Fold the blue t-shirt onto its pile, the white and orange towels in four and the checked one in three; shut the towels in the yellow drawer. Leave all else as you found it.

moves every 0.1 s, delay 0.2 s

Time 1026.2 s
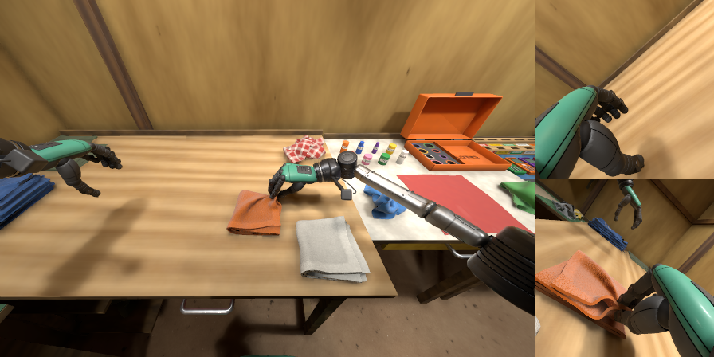C542 R505603344444583501417444500000t515540625i521555627m504555628r488547622l473549610e595570276 L403572331502597524490525404065t515493624i521413625m504413625r487412622l472411609e379506217 E500532

R499499500500500501500t504534483i498476490m500487493r500501500l499501500
R499499500500500502500t502522491i499484494m500491495r500503500l499503500
R499499500t500502498i500499498m500501497r500506499l499508500
R499498500500500501500t500502499i500501500m501498498r500506500l499505500
R498497500500500502500t500497499i499505498m501504498r500510500l500508500
R497497499t500499500i499501498m501500499r500505500l501504500
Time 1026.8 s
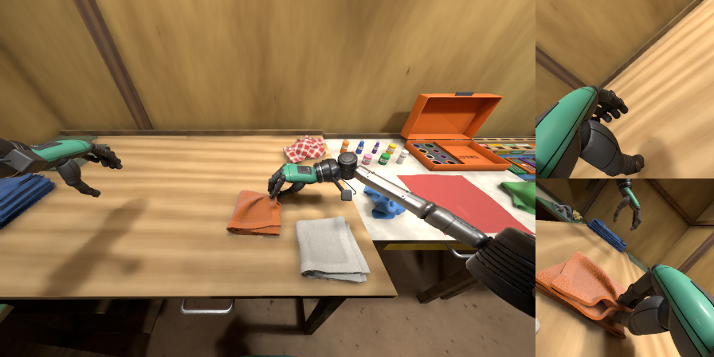C542 R505603344443582501418443500002t515538625i522556627m503556626r488551621l472553610e594570276 L403572331502597524490525404065t515493624i521413625m504413625r487412622l472411609e379506217 E500532

R498497499500500501500t500493499i499506497m501507498r500508500l501506500
R498497500500500501500t500496499i499503498m500503499r500502500
R499497500500500502500t500491499i500507500m500508500r500507500l500507500
R498498500t500491500i500508501m500508501r500509500l500510500e500498501
R499498500t500493501i501506502m500507501l500508500
